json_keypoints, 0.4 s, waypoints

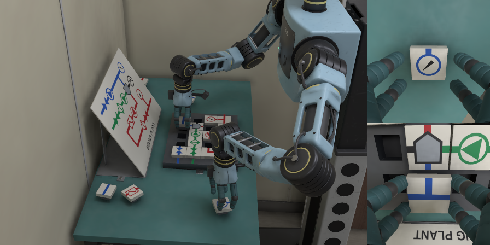R 421 -164 842, 0 -4 -100, 7 100 -3, 43, tips 18 -29 130, 19 30 131, -19 30 131, -19 -29 131. L 297 237 837, 0 0 -100, -24 97 0, 54, tips 19 35 130, 19 -35 131, -19 -35 131, -19 34 130. Base. Camera 384 1282 1808, 2 -83 -56, -100 -2 -1
{"right": {"points": [420.9, -160.3, 961.7, 419.1, -195.8, 842.8, 423.5, -133.2, 840.6], "thumb": [18.2, -29.3, 130.2], "index": [18.6, 29.7, 130.8], "middle": [-18.6, 29.5, 130.8], "ring": [-18.6, -29.4, 130.9]}, "left": {"points": [297.3, 236.3, 957.4, 288.1, 272.4, 837.5, 305.4, 200.7, 837.3], "thumb": [18.6, 35.2, 130.5], "index": [18.6, -34.7, 130.9], "middle": [-18.6, -35.4, 130.9], "ring": [-18.6, 34.4, 130.5]}, "base": [0.0, 0.0, 0.000]}

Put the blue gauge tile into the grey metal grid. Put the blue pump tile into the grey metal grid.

{"right": {"points": [421.1, -161.0, 940.5, 419.8, -188.8, 821.3, 423.1, -141.2, 819.7], "thumb": [18.2, -14.1, 126.5], "index": [18.6, 4.9, 123.3], "middle": [-18.6, 4.7, 123.2], "ring": [-18.6, -4.2, 123.2]}, "left": {"points": [298.0, 235.7, 934.1, 289.0, 271.6, 814.2, 306.4, 200.2, 814.0], "thumb": [18.6, 35.4, 130.5], "index": [18.6, -34.4, 130.9], "middle": [-18.6, -35.7, 131.0], "ring": [-18.6, 34.7, 130.5]}, "base": [-0.1, -0.1, 0.000]}
